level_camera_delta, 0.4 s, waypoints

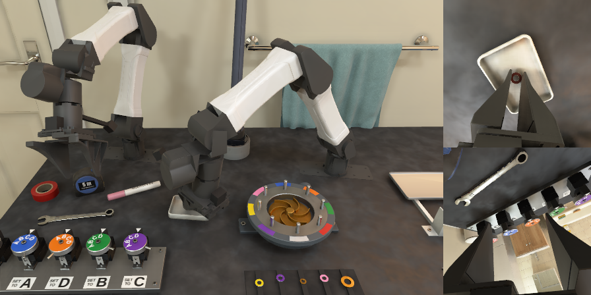R -309 437 594, 6 80 -60, 96 -20 -17, 75. L -78 535 601, -12 98 14, 67 -3 74, 16. Camera 555, 0 53 85, 100 -1 0

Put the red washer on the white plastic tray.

L501503500500500499514
